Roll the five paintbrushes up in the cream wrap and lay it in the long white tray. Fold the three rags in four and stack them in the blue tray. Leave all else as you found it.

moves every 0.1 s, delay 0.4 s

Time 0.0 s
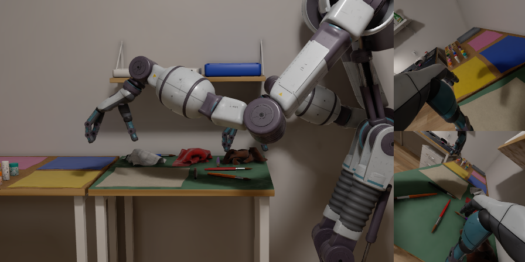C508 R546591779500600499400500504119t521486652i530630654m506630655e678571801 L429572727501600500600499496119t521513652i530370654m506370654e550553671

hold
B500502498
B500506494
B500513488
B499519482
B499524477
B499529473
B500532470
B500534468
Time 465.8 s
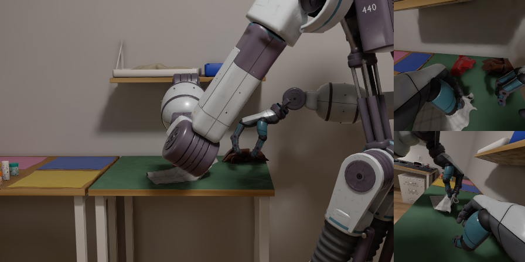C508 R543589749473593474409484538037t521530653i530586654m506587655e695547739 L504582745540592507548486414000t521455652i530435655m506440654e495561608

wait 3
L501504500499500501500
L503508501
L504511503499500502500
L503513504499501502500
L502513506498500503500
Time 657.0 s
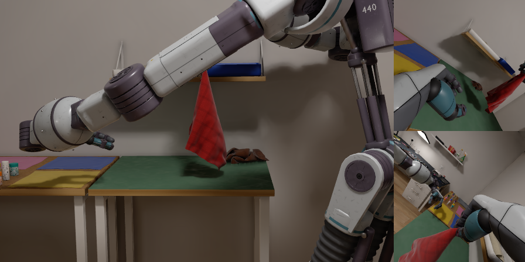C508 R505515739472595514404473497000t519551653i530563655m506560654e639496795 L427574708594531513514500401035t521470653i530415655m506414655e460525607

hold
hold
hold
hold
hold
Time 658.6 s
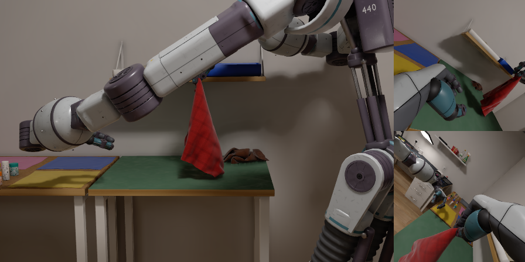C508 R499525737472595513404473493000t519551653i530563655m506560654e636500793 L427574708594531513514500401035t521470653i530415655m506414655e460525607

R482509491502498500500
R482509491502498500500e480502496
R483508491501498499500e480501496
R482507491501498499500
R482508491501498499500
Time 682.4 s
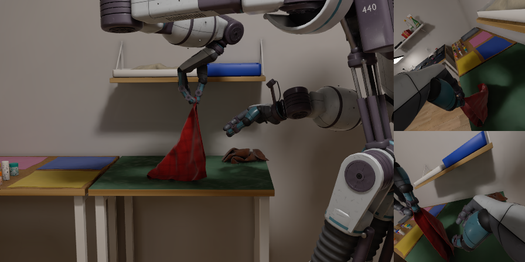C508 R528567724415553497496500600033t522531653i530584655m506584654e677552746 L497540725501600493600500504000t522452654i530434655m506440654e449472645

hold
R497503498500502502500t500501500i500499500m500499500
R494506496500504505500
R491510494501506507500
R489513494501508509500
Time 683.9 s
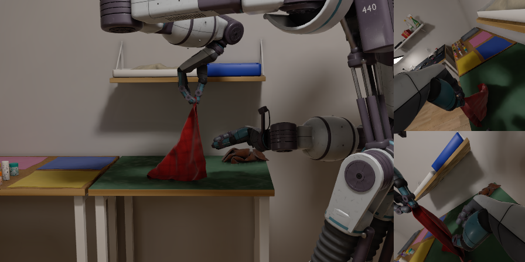C508 R517577719406527520521499598031t522532653i530583655m506583654e667569722 L497540725501600493600500504000t522452654i530434655m506440654e449472645

hold
R498501501
R495501502
R491501502
R489502503
R488503503e489502504
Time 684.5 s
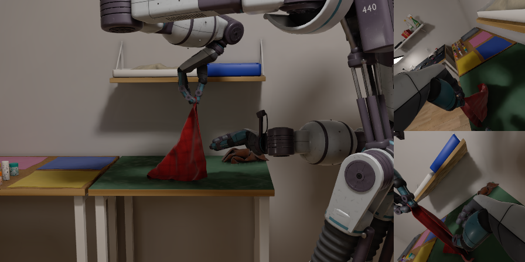C508 R516578719406524523524500597031t522532653i530583655m506583654e665571720 L497540725501600493600500504000t522452654i530434655m506440654e449472645

R488504503
R488505504
R488505504
R488506503500499499500
R489508503
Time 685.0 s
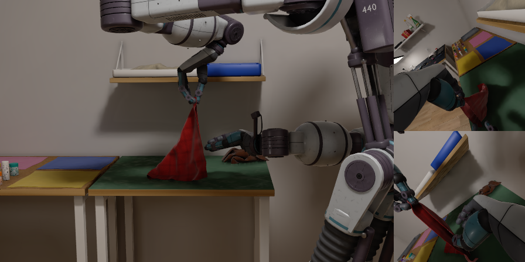C508 R511579720406524523523500597031t522532653i530583655m506583654e661572720 L497540725501600493600500504000t522452654i530434655m506440654e449472645

R493509503500500500500
R497511502
R499513501e499500501
R500514501e499499501
R500514501
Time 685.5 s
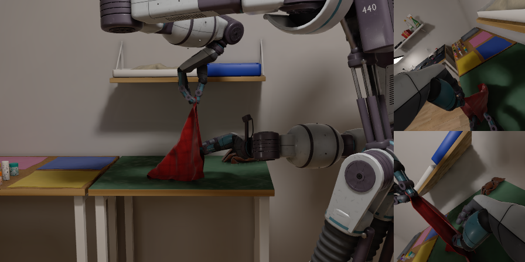C508 R505582722406525522523500597031t522532653i530583655m506583654e656573720 L497540725501600493600500504000t522452654i530434655m506440654e449472645

R500514501
R501513500
R501512500
R500509500
R500507500
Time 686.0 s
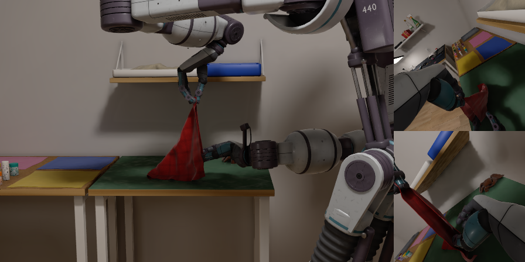C508 R504589723406524523523500597031t522532653i530583655m506583654e655573719 L497539725501600493600500504000t522452654i530434655m506440654e449472645

hold
hold
hold
hold
hold
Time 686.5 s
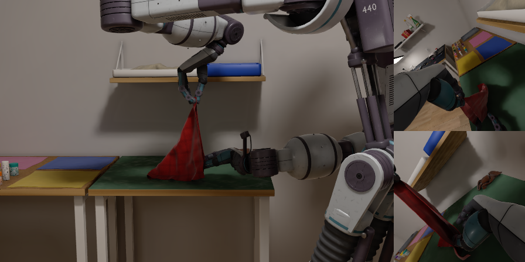C508 R504595723406524522523500597031t522532653i530583655m506583654e655573718 L497540725501600493600500504000t522452654i530434655m506440654e449472645

hold
Ri500499500
R500500499t500504500i500495500m500497500
R500500498t500505500i500494500m500495500
R500500497i500494500
R499500497t500504500i500494500m500495500e498500502
R499500498t499504500i500494500m500495500
R499500499t499504500i500494500m500495500
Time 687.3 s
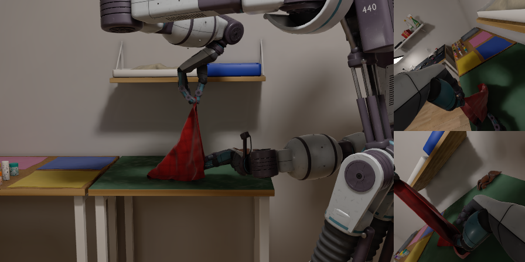C508 R504595723406524522523500597027t522534653i530581655m506582654e655573718 L497540725501600493600500504000t522452654i530434655m506440654e449472645

R500500498t500504500i500494500m500495500
Rt500505500i500494500m500495500
Rt500505500i500493499m500495500
Rt500505500i500493499m500495500
Rt500505500i500494499m500495500
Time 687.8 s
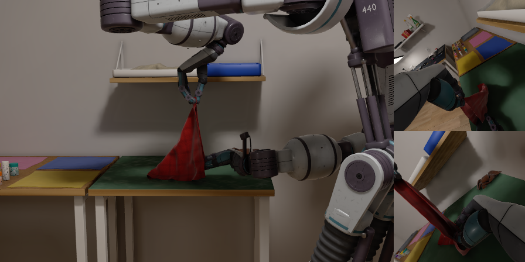C508 R504595722406524522523500597012t521540653i530572655m506574654e654574718 L497540725501600493600500504000t522452654i530434655m506440654e449472645

Rt500505500i500496500m500495500
Rt500506500m500495500
Rt500507499i500496499m500495500
Rt500505499m500499500
Rt501512496i499491497m500497498
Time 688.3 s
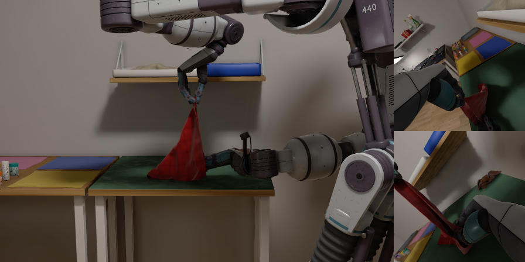C508 R504595722406524522523500597000t521545654i530564655m506567655e654574718 L497540725501600493600500504000t522452654i530434655m506440654e449472645

Rt502519494i499487495m501495497
Rt502523492i499484494m501493497
hold
hold
hold
hold
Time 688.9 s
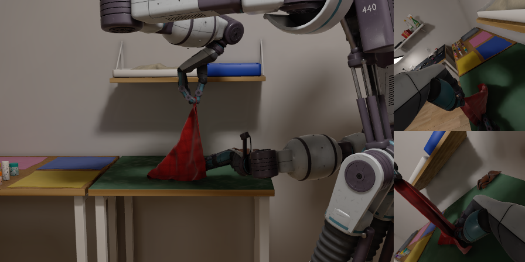C508 R504595722406524522523500597000t521547654i530564655m505563654e654574718 L497540725501600493600500504000t522452654i530434655m506440654e449472645

hold
R501499503500498498500 L498499499500501501500e499494499
R502497505500495496500 L496499498501504501500e498488496
R504495508500493495500 L495498497501506501500e496488490
R506494509500491493500 L494499496502508501500e495492486
R506491510500490492500 L492498495502509502500
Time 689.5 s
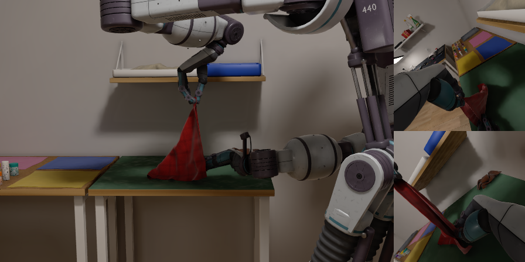C508 R504595722406525522523500597000t521547654i531562655m506562655e654574718 L497540725501600493600500504000t522452654i530434655m506440654e449472645

R506490510499489492500 L491498494502509502500
R505489511499489492500 L491497494503509501500
R505488511500489491500 L491498494503509501500
R506488509500489491500e508476535 L491499493502509502500
R506487509500489491500e506474536 L492498493502509502500
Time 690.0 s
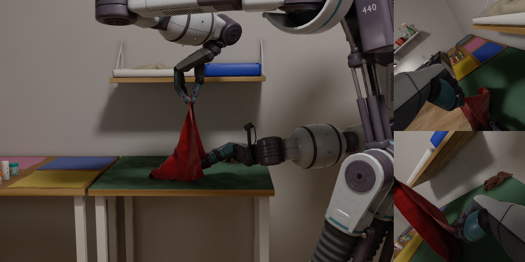C508 R506592725407536507507498600000t521548654i531562655m506562655e660568729 L493539723497600496599503490000t522452654i530434656m506440654e447467640

R506487509501490491500e504474533 L492498494503509502500
R506486508502491491500e502476530 L492499493503509501500
R505485507504492490500e499477528 L491499492503509501500
R505484507506492489500 L491499492503509502500
R505481507506493490500 L491498492503510502500
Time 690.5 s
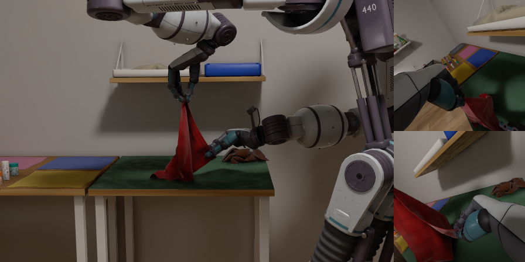C508 R510586730415551489487499599000t520548654i531562655m506562655e666556747 L488538720493600501596507474000t522452654i530434656m506440654e444464628

R506482507505493490500 L491500491503510501500
R505480506506493489500 L492499491503509501500e499496469
R505479506506493489500 L491499491503509502500
R504479505506493490500e490477522 L492499492503509502500
R503479505506493490500 L493499492503509501500
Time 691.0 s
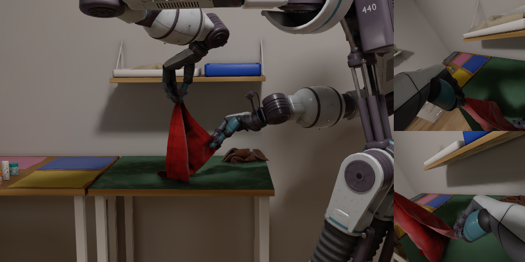C508 R514578733428567483472495596000t520548654i531562655m506562655e666544761 L483537717491599507590511457000t522452654i530434656m506440654e442462614

R501477504506494490500 L493499493504509501500
R501476503507495490500 L493500492504509501500
R500475502509497491500 L493500492504508501500
R499475502511499492500e473492510 L493499493504507502500
R499474501512499492500e471493510 L494499494504507502500
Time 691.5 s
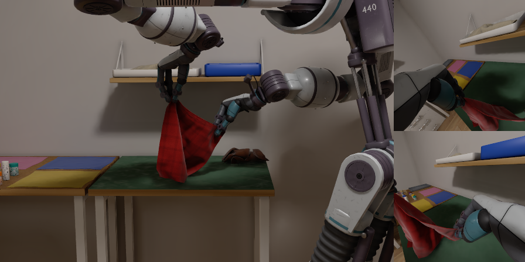C508 R517568736445581483459491591000t520548654i531562655m506562655e662532773 L478537713490599514581516443000t522452654i530434656m506440654e442461597

R499473501512499492500e470493508 L495500494504507502500
R499472500512499492500e468492507 L495500494504507502500
R498471501512500493500e467491507 L495499494503508502500
R498471500511500493500e466490507 L496499495503508501500
R499473500510499493500 L496500495504507501500
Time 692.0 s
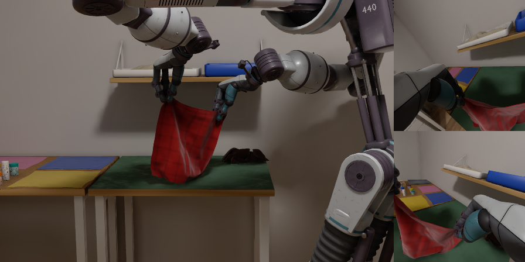C508 R518554738459591497453482586000t520548654i531562655m506562655e650527779 L475536709489597522571523433000t522452654i530434656m506440654e444463582

R499478500508499494500 L497500496503505501500
R499484499506500496500 L498500497502503501500
R499491500
R499497500501500499500 L500500500501501500500
hold
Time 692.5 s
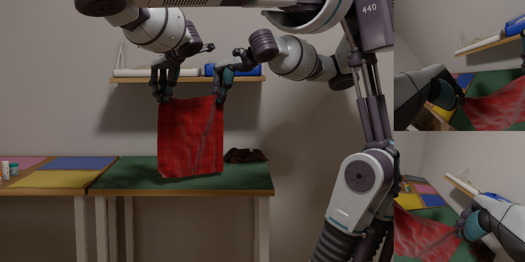C508 R518539739471595515448471580000t520548654i531561655m506562655e634522783 L472536707490595529560529426000t522452654i530434656m506440654e447464569

L500500500500500500500
R500500500
hold
hold
hold
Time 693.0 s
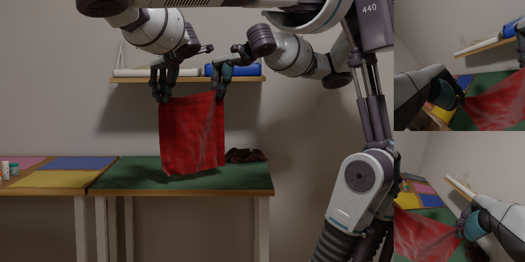C508 R518536739474595519447470579000t520548654i531561655m506562655e628520784 L472536706490594531558531425000t522452654i530434656m506440654e448464566

hold
hold
hold
hold
hold
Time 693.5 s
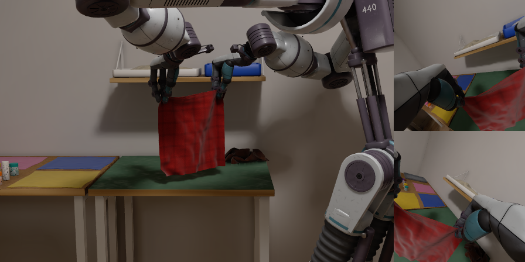C508 R518536739474595519447470579000t520548654i531561655m506562655e628520784 L472536706490595531558531425000t522452654i530434656m506440654e448464566

hold
hold
hold
hold
hold
hold
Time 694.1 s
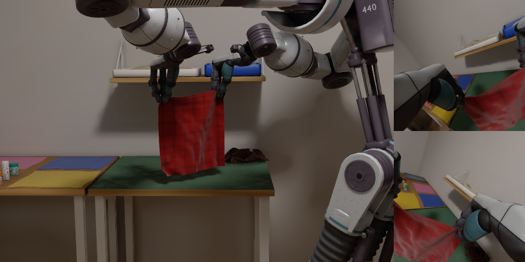C508 R518536739474595519447470579000t520548654i531561655m506562655e628520784 L472536706490595531558531425000t522452654i530434656m506440654e448464566

hold
Re502512493
Re504524486
Re504528483 L500500500
Re504527482
R500500500e503527480
Re503527479
Re503527478
Re502526477
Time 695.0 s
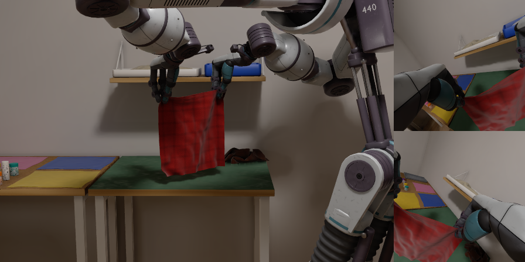C508 R518536739474595518447470579000t520548654i531561655m506562655e630528779 L472536706490595531558531425000t522452654i530434656m506440654e448464566

Re501526476
Re501518482
hold
hold
hold
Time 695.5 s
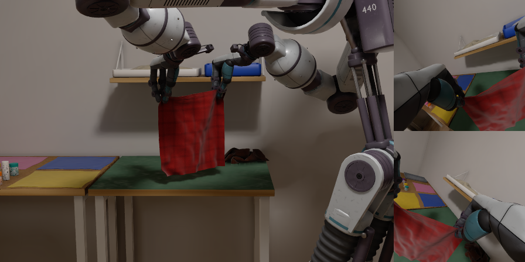C508 R518536739474595518447470579000t520548654i531561655m506562655e631543768 L472536706490594531558531425000t522452654i530434656m506440654e448464566

hold
R500500500
hold
R500501500
R500506500 L500504500
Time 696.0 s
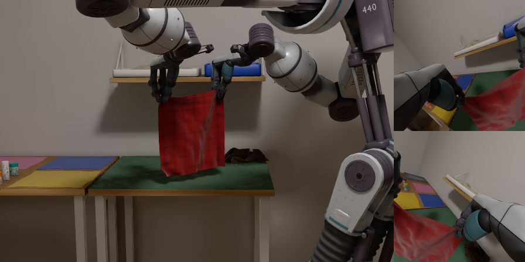C508 R518536739474595519447470579000t520548654i531561655m506562655e631547763 L472536706490595531558531425000t522452654i530434656m506440654e448464566

R500511500 L500508500
R500516500501500500500 L499513500e499503504
R500519501 L499516501
R499521502 L499517502
R498520504501500501500 L497517503
R495518507 L494517508501500501500
R492517512502500501500e508498502 L491517512502500502500
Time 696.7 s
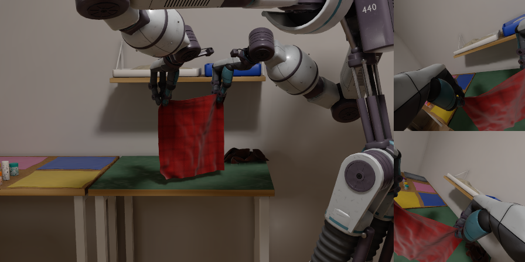C508 R518540739474595519447469579000t520548654i531561655m506562655e634548762 L472539706490595531558531425000t522452654i530434656m506440654e448465567

R489516515502500502500e506497503 L489516514
R488515516e505498502 L488515515502500501500
R488513515501500502500e503499501 L489513515502500501500
R489512514502500502500e503499501 L489512515502500502500e497505515
R489512515502500502500e502499500 L488512515502500502500e497505515
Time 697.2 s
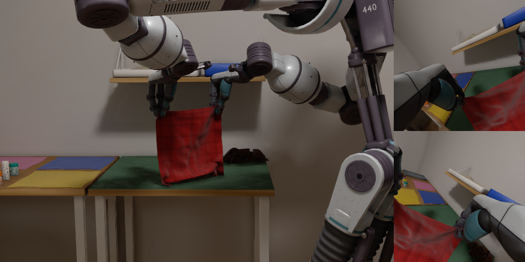C508 R515551743473594522448467578000t520548654i531561655m506562655e640550761 L470549710489594532558533425000t522452654i530434656m506440654e447470571

R488511515502500502500e500499500 L487511515502499501500
R487511515502500501500e498499501 L487511515502499501500
R487510515502501501500e497499501 L487510515502500502500
R486508516502501502500 L486508515503500502500
R486507515503500503500 L485508514503499502500
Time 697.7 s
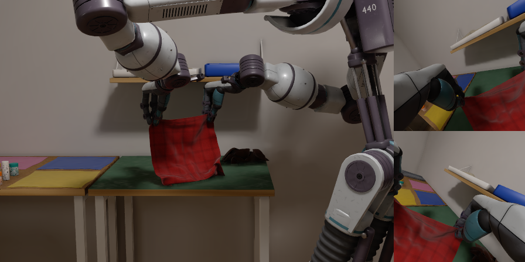C508 R509558751471592524449463578000t520548654i531561655m506562655e641549762 L463556718486593535557536426000t522452654i530434656m506440654e445473579

R486507514503500503500 L486508514503500502500
R485506515503500502500 L486506515503500502500
R485505515502500502500e493498502 L485505515503499502500e499505512
R487504514502500502500e494498503 L486504514502500502500
R490503511502500502500e495499501 L489503511502500502500
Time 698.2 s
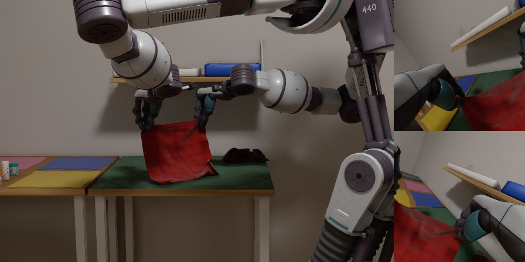C508 R502563760469591528451459576000t520548654i531561655m506562655e640549762 L456561727484591539557541429000t522452654i530434656m506440654e444478586

R493503507e496500500 L492502507
R496500503501500501500 L496500503
hold
hold
hold
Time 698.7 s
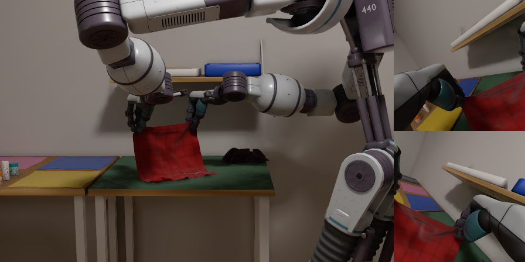C508 R494566768466588532452454575000t520548654i531561655m506562655e636549762 L448564735481588543555546430000t522452654i530434656m506440654e444481591

L500500500
hold
hold
hold
hold
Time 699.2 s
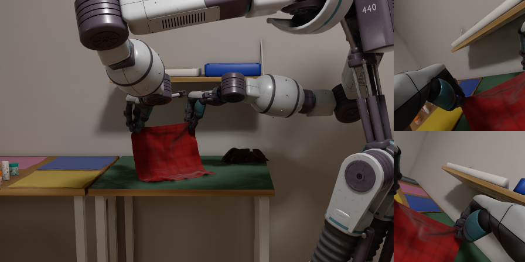C508 R493566769465588533453453575000t520548654i531561654m506562655e636549762 L447564736480588543555546431000t522452654i530434656m506440654e444481592

R500504501 L500504502
R500508503 L500508503
R500513503499500499500 L500513503499500499500
R500515503498500499500 L499516503
R500517502498500499500 L500517503499500499500
R500517501e503501499 L501517501e501506507
R502515498 L503516498501500501500
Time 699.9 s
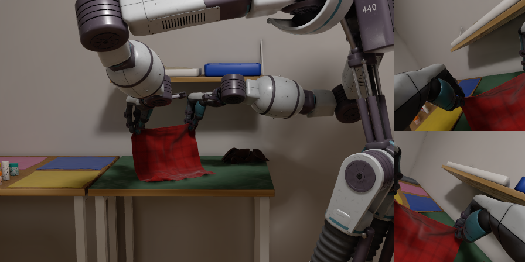C508 R493568769465588533453453575000t520548654i531561654m506562655e636549762 L448566736480588543555546431000t522452654i530434656m506440654e444482593

R506514496502500501500 L506516495502500502500
R509515493503500502500 L510516492502499502500
R510513492504500503500 L511514491503499502500
R511514491504500503500 L511515490504499503500
R510515492504501503500 L510516491505500504500e505516495
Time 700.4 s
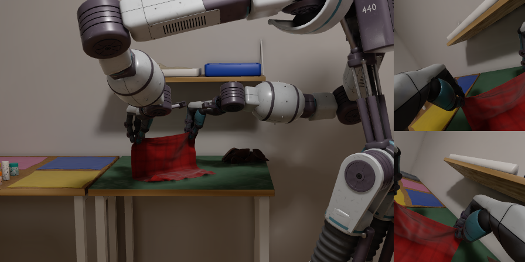C508 R493576770466589531452455576000t520548654i531561655m506562655e637550760 L448574737481589542556545430000t522452654i530434656m506440654e445487596

R509515493505501504500 L510516492505500504500
R508515493505501504500e510506492 L509516493505499504500
R508516493505500504500e509505492 L509518493505499504500
R507516494506500504500e508506491 L508517493506499504500
R507517494506501504500e507507489 L507518492506499504500
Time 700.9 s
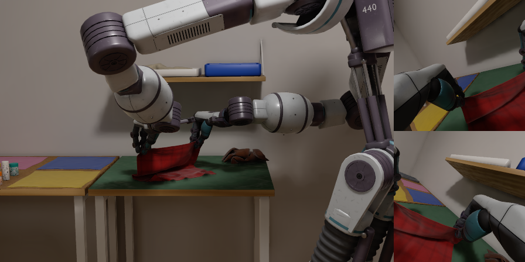C508 R499584766463585537455448573000t520548654i531561654m506562655e644554755 L453583732476585548554552434000t522452654i530434656m506440654e447496593

R506517494506501504500e505508489 L507519493506499504500
R506518494506501504500e505507489 L506519494506500504500
R505518493505501504500 L506520493505500504500
R504515491504500504500 L505516491504499503500
R504514488503500502500 L505514488503499502500
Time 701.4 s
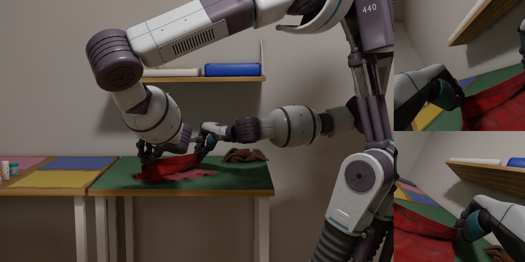C508 R502592762457578546460438567000t520548654i531561654m506562655e648558750 L457592729470577555551562441000t522452654i530434656m506440654e451506591

R504509486 L504509486
R504504485 L503505484
R503501488 L503502486e499497492
R502501491 L503501490
R501501495
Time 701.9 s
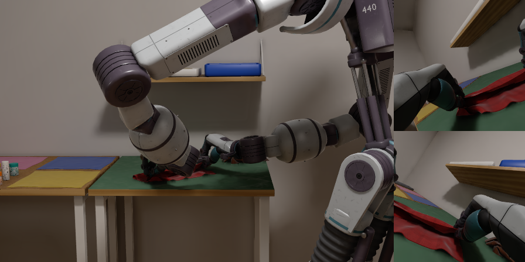C508 R505601758453570553465430562000t520548654i531561654m506562655e650562744 L460601724465570562547570447000t522452654i530434656m506440654e455515590

hold
hold
hold
R500499499i498488495m500495497 L500500499
R501499499t503514495i498496498m500500498 Lt501487495i499508497m500499499
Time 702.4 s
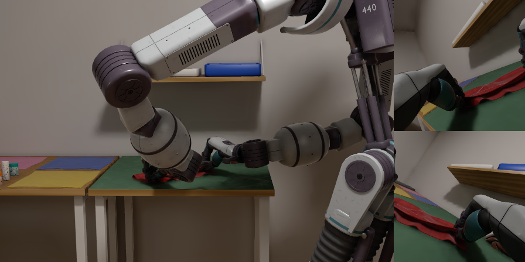C508 R506602752453570553465430562000t520548654i531561654m506562655e651564741 L462602718465570562547571447000t522452654i530434656m506440654e455514587

R501499499t502500498i499509501m500510500 L500499498t500501498i500496499m500488501
R501499499t502491499i500517501m500516501 Lt499511499i500491499m500481502
R501498499t503490499i500520500m500514500e500498502 L500499498499500500500t499513499i500488499m500483500
R501499499t502489500i500517498m500509500e500498502 L501499498t500512500i500488500m500490500
R501499500t501495500i500508499e500499501 Lt500505500i500494500
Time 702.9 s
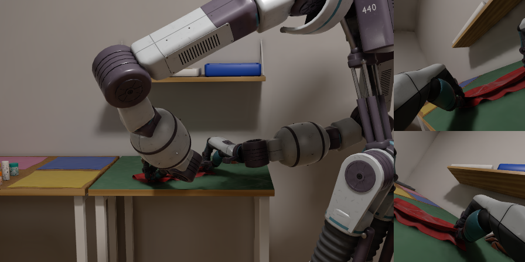C508 R506602752453570553465430562000t519547654i530560654m506563654e651564741 L462602718465570562547571447000t522452654i530433656m506439654e455514587

Rt500499500i500501500e501500500 L501500499
R501499499
Lt500499500
hold
hold
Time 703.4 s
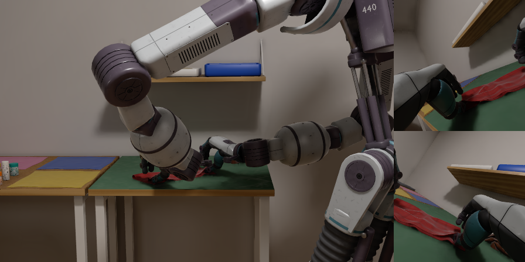C508 R507601752453570553465430562024t522536653i530581654m506579654e651563741 L462601717465571561547570447023t521464653i530420654m506421655e455514586

R504500495t500498500i500503500m500503500 L503500493t500502500i500498500m500497500
R510499488t500494500i500506500m500506500 L506499486t500506500i500495500m500494500
R516497484500500501500t500491500i500509500m500509500e511501496 L508498480t500509500i500492500m500492500
R520493484499500500500t500491500i500509500m500509500e515498499 L509495478500501499500
R523487490495500497500e520493505 L509490480496501496500m500496500
R524480497491499495500e523487512 L507482486492501494500
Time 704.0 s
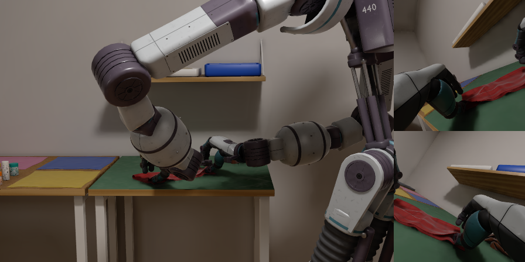C508 R508601751453570553465430562023t521536653i530579654m506580654e652563741 L462601716465571561547570447023t521463653i530420654m506420655e455513585

R523476502488499494500e523484516 L506476490490501492500
R522476502487498494500e519483517 L506474493489502492500
R517478501490498495500e515485515 L505476497489506494500
R512483501493499497500e511488511 L505481500490509496500
R509486503495499498500 L505483503491511498500
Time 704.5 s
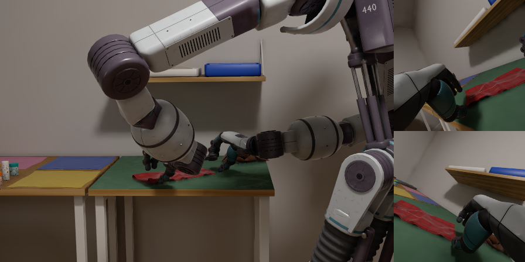C508 R519595744455575548462436566044t521526653i530590654m506590654e661561742 L467597705469576557550565442040t521472653i530412654m506412655e454507575

R509488505496498498500 L504484504491511499500
R509488506495498499500 L504484507491511498500
R509488508495499499500 L504484508491512498500e491473507
R508489509495499499500 L505485510491512499500
R506490511496499499500 L504486512491511499500
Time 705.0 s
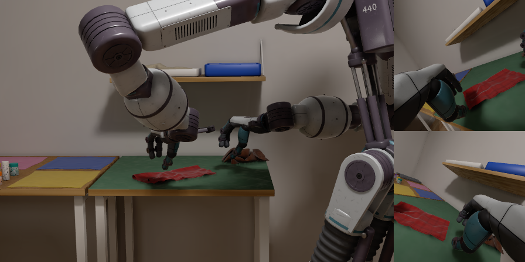C508 R528585744460586532456451575044t521526653i530590654m506591654e670553750 L470586703481588544547547425040t521472653i530412654m506411655e451492569

R505490512496499499500 L504486515491511498500
R506492512495498498500e508481514 L505488517491512498500
R505493514495498499500e508480515 L504490519491512499500
R504494515495499499500e508481514 L503491522491511499500e491466540
R504496515495499499500e507484512 L503494524491510498500e492470543
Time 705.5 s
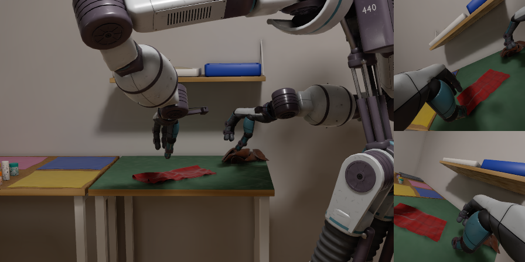C508 R532579748460589524453458578044t521526653i530590654m506591654e675546756 L473578708491595531530533410040t521472653i530412654m506411655e447479573

R502495515496498499500 L503493525492510499500e495471544
R501499512497498499500 L503496521493508499500e497476539
R500498510498499500500 L501495516495506499500e499479529
R501500505 L501499508
hold
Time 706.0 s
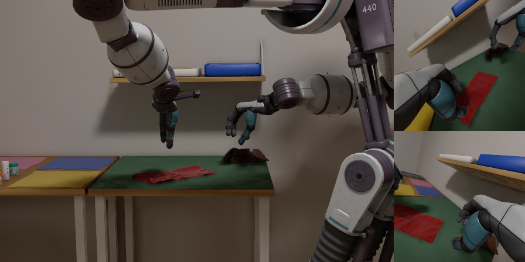C508 R535576755462591515450466580044t521526653i530590654m506591654e680536763 L476573718498599517510517402040t521472653i530412654m506411655e442462592

hold
hold
hold
Le500506496
Le500514491
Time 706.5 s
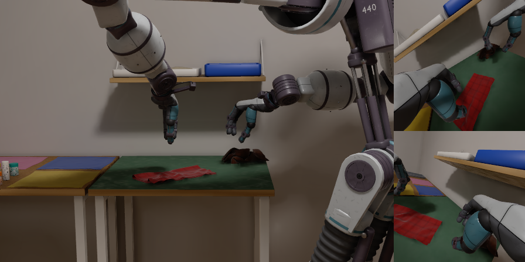C508 R535575759462592511448469580044t521526653i530590654m506591654e681532765 L477571725500600509501509400040t521472653i530412654m506411655e442454605

Le500518488
Le500519488
L499500500e501519488
Le501520488
R500500500 Le502520488
